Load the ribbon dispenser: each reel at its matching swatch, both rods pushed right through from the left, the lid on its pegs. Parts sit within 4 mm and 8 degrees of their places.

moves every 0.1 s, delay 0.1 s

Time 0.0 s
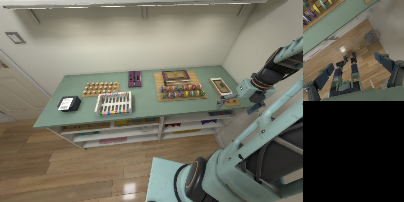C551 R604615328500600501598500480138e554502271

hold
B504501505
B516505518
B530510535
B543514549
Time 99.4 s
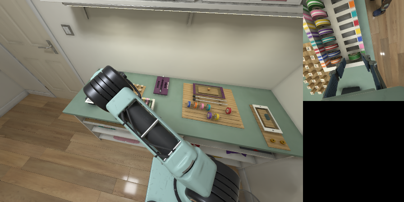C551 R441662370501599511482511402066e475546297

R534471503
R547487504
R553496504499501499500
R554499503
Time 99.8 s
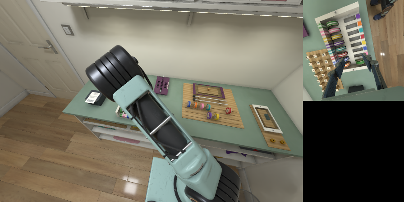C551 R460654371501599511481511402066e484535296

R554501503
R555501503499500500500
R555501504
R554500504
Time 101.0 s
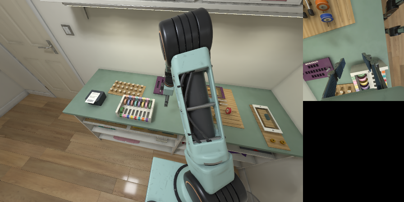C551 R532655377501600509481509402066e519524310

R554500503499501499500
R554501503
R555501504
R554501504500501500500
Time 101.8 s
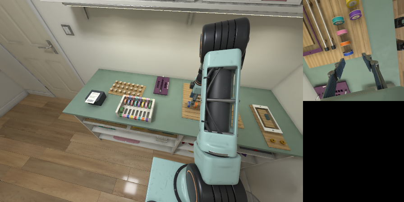C551 R581657381501600507479507402066e545531319

R550516503
R544518503500500500500
R534516503
R525513502
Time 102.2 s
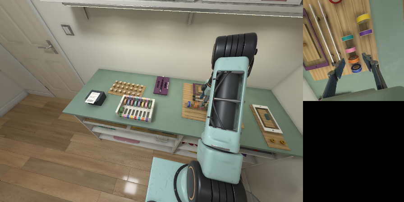C551 R600664382501600507479507402066e558540323

R512507500
hold
hold
R500500501
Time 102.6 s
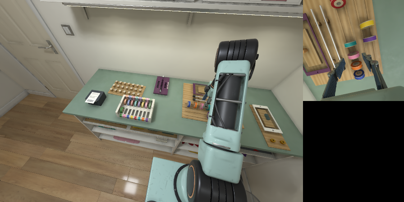C551 R603666382501600507479507402066e560542324

hold
R500501500
R499508501
R499516502
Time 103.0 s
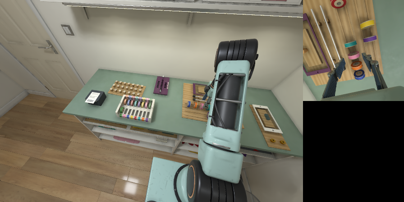C551 R603667383501600507479507402066e560543325

R500520502
R500519501
R500513500
R501507499500500500460
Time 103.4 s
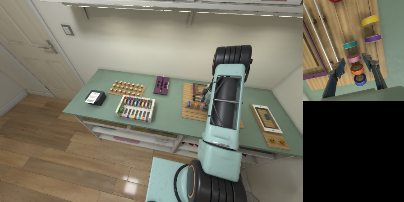C551 R603675383501600507479507402066e562548327

R501502499500500500460
R500500500500500500460
R500499500500500500460
R500500500500500500490
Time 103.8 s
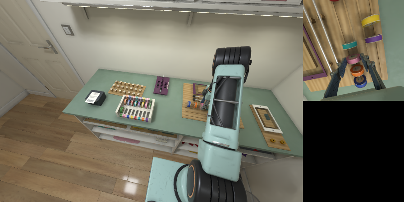C551 R603676383501600507479507402052e562548327

R500500500500500500490
R500500500500500500490
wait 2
R500485500
R499469500
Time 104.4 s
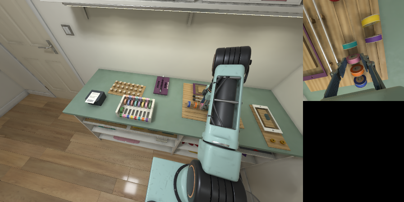C551 R603675383501600507479507402051e561546326

R493458499
R484457499
R469466498
R457479497
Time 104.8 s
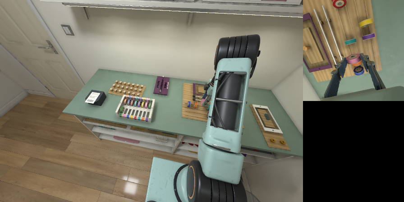C551 R598657383501600508479508403052e554534320

R450490496
R447497496500499500500
R448500496
R448500496
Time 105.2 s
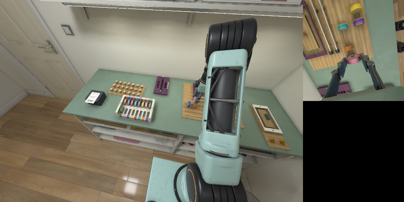C551 R576654381502600508480508402051e541527316

R448500496
R448500495
R448500496
R448500496
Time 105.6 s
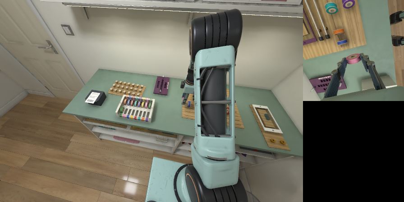C551 R553654378502600508480508402051e529524312

R448500496500499500500
R448500496
R447500495
R448500496501500501500
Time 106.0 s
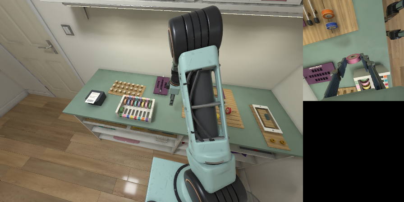C551 R530654376502600508481508402051e517523308

R448500496
R448500496
R448500496500499500500
R448500496
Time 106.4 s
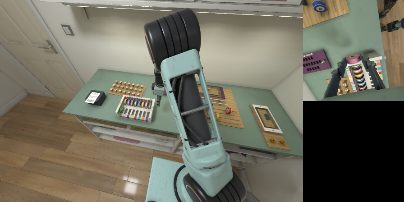C551 R507654374501600509481509402051e505525304

R448500496
R448501495501500501500
R448501496
R448500496
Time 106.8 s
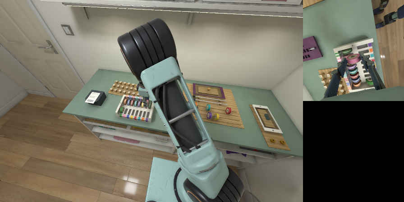C551 R484654372501600510481510402051e494528299

R448501496
R448502496501499500500
R451503496
R456503496
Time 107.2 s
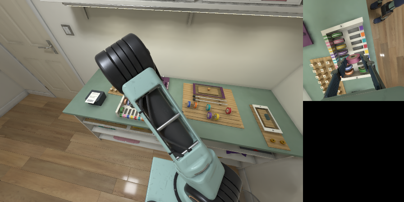C551 R461654369501599510482510402051e484534296

R466503498
R477503499
R488502499
R496501499
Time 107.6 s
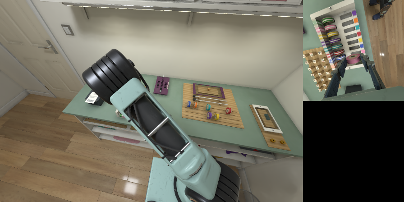C551 R448656368501599510482510402051e479539295

hold
hold
hold
hold
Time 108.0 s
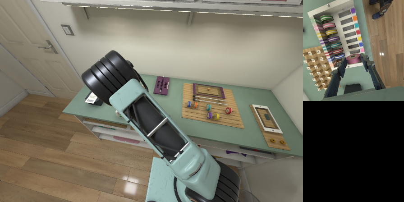C551 R447656368501599510482510402051e479539295

R500508500
R500516501
R500521501
R500523500
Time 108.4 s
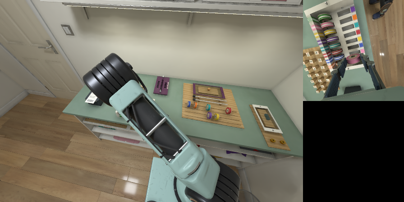C551 R447662368501599510482510402051e478542297

R500520499
R500516500
R500512500
R501511500
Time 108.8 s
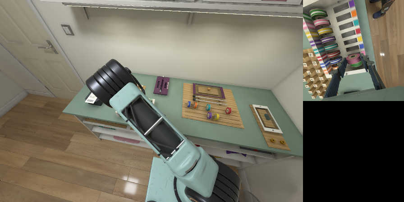C551 R447669368501599510482510402051e476546299

R501511500
R500511500
R500509500
R500506500500500500510
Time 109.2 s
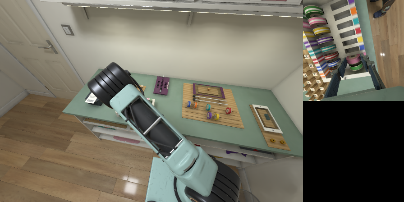C551 R447674368501599510482510402051e476549300

R500502500500500500507
hold
R500499500
hold
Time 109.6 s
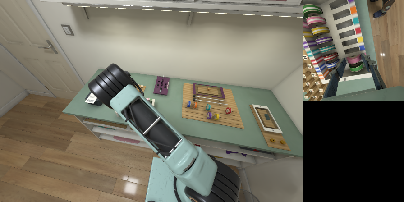C551 R447674368501599510482510402059e475549300

hold
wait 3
R500485500
R501469500500500500507
R506458500
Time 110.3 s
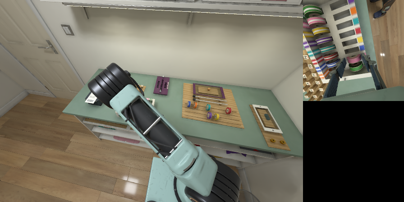C551 R447670368501599510482510402059e477545298

R515458502
R530470505e516477495
R544484507499501500500
R551495507
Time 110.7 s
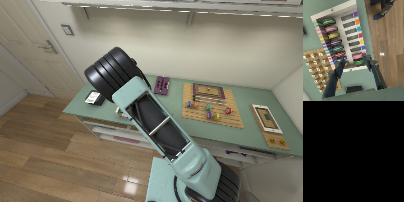C551 R457655370501599511482510402066e484534296

R551500507
R551501507498500499500
R552501507
R552501507499501500500
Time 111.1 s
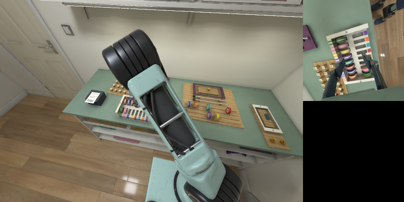C551 R480654373501600509481509402066e495529301

R551501507499501500500
R551501508
R552500508499500500500
R552500507
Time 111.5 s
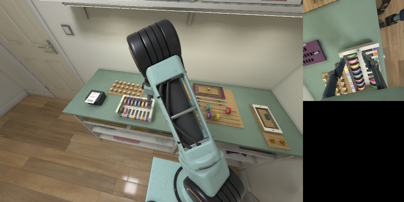C551 R503655377500600508481508402066e506527307

R552501507499501499500
R552501507499501499500
R552501507499500500500
R551501507499500500500
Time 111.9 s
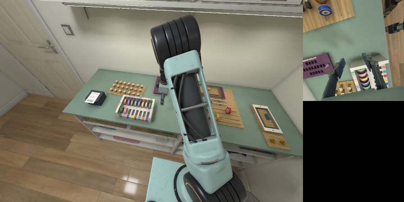C551 R526655380501600506480506402066e517527312

R552502508
R552503508499501500500
R552504508499501500500
R551508507
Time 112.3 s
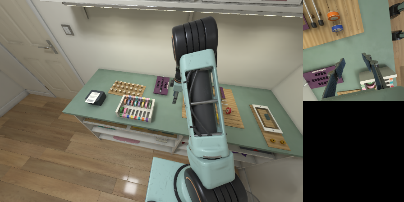C551 R549656384500600504479504402066e529531318

R549511507
R545515506
R542517506499500499500
R532515504
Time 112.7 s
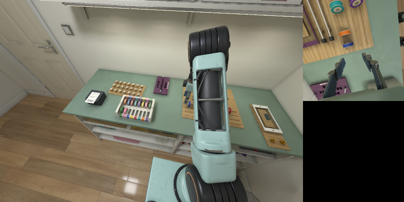C551 R569661387500600504479504402066e540538324

R523512503
R511506501501501500500
R504502501
hold
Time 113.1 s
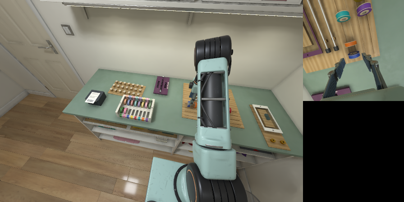C551 R578666389501600503479503402066e545541326

hold
R499509499500499500500
R498518499
R499521500
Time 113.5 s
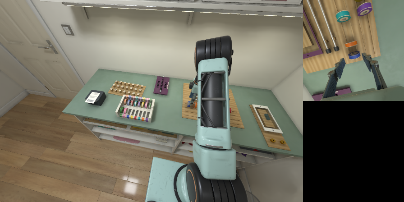C551 R578668389501600503480503402066e545543328

R500518500
R500513500
R500507500500500500460
R500502500500500500460
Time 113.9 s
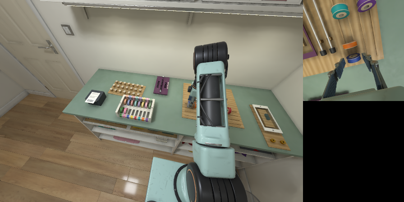C551 R578675389501600503480503402066e546547330

R500500500500500500460
R500499500500500500460
R500499500500500500490
R500499500501500500490
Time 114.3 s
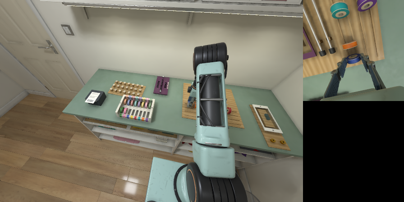C551 R578675389501600503479503402052e546547330

R500500500500500500490
hold
hold
hold
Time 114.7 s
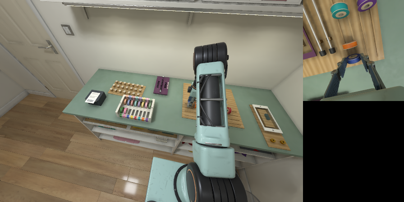C551 R578675389501600503479503402051e546547330

R500485500
R498469500
R492458498
R483456497500500500500
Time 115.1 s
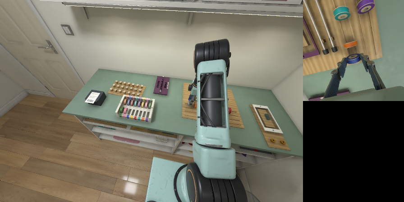C551 R577667388501600504480504402052e544540325

R469466496
R456479493
R449492492500500499500
R447497492501499500500
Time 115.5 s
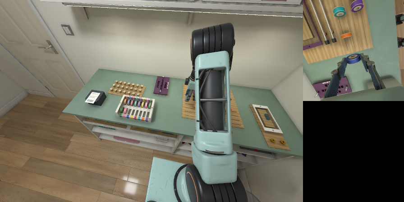C551 R562654386501600504480504402051e532530318

R447500491
R447500491
R448500492501500500500
R447500492
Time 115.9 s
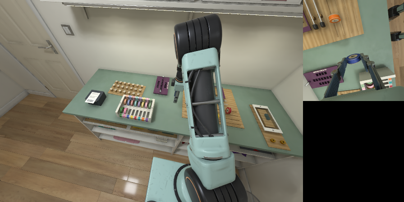C551 R538653382501600505480505402051e521526313

R447500491
R447500492501499500500
R447500491
R448500491
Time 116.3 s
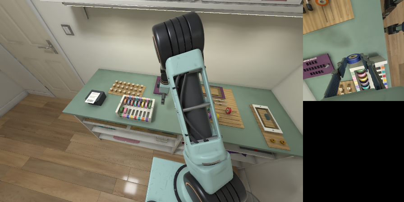C551 R515654378501600507481507402051e509526307

R448500492501500501500
R447501492
R447500491501499500500
R447500491501499500500
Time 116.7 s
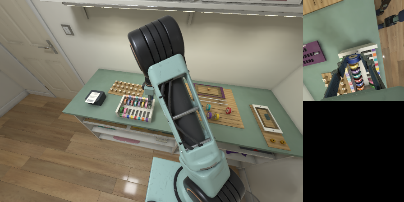C551 R492654373501600508481508402051e498527301

R447501491
R447502492502500501500
R451503493
R457504493
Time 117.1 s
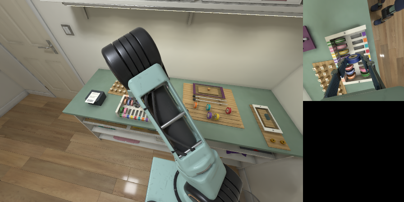C551 R469654369501600510482510402051e487531296

R466504495
R475503497
R487502498
hold
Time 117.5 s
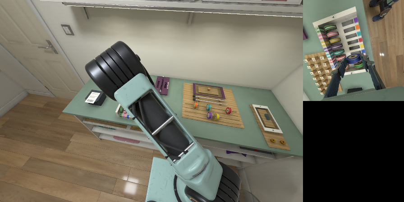C551 R455656367501599510482510402051e482535295

hold
hold
R500507500
R499516500500500499500
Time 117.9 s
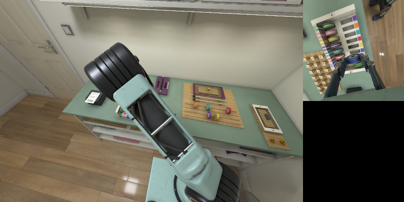C551 R455656367500599510482510402051e482535295

R500522500
R500523500
R500520500
R500516500
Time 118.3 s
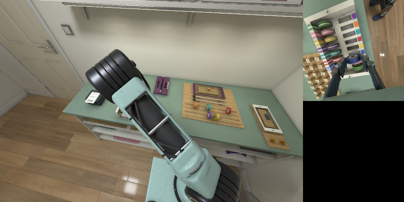C551 R455665367501600510482510402051e479541298

R500512500
R500510500
R500511500
R500512500
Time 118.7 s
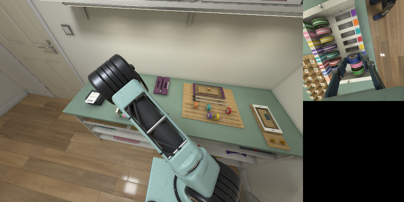C551 R455671367501599510482510402051e478544299

R500509500
R500505500500500500510
R500502500500500500507
R500500500
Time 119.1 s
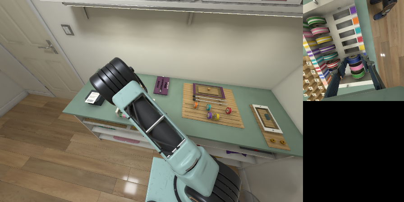C551 R454674367501599510482510402057e478546300

hold
hold
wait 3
R500485500
R501469500500500500507
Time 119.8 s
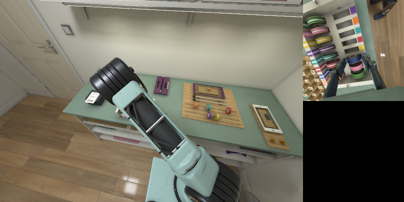C551 R455674367501599510482510402059e478544299

R507458499
R516457499
R531469498499500500500
R545484497
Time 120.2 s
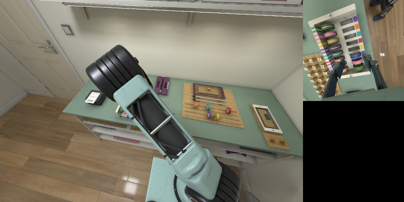C551 R459656367501599511482510402066e485532295

R553495497
R553499497498500500500
R552501496
R553501496
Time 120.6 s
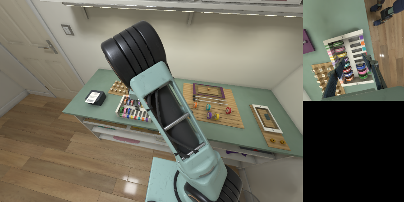C551 R482654366500600509482509402066e497524297

R553501496499501499500
R552500497
R553500497498500500500
R554501496498500500500
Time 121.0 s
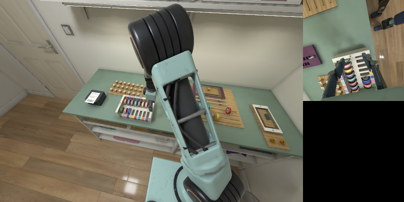C551 R506654364501600508481508402066e509520300

R554501496
R553500496499501499500
R552500496498501500500
R553501497
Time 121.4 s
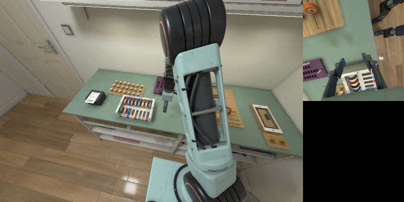C551 R529654363501600506481506402066e521518303

R553501497499500500500
R552500496
R552500496499501499500
R553501497498501500500
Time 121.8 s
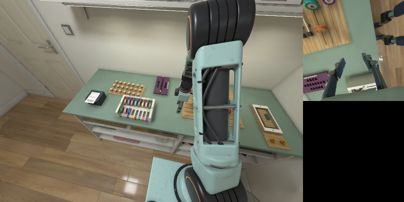C551 R553655362500600504480504402066e533519306

R553501497
R553501496
R553501497499500499500
R552501497
